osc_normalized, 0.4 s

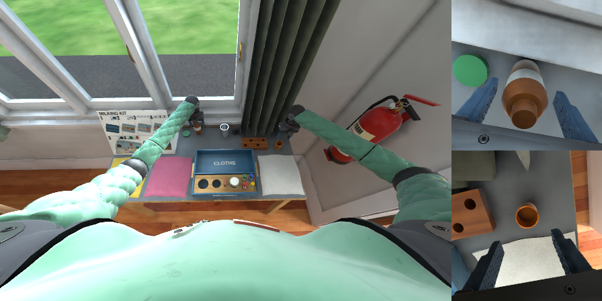R 718 -370 132, 0 1 -100, 2 -100 -1, 63. L 862 201 80, 0 0 -100, 1 -100 0, 73. Base. Head 0 57. Camera 135 -3 901, 53 0 -85, 0 -100 0

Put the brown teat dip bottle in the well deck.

[0.000, 0.000, 0.000, 0.000, 0.000, 0.000, -0.15, 0.008, 0.015, -0.010, -0.011, 0.003, -0.001, -0.03, 0.000, 0.000, 0.000, 0.000, 0.000]
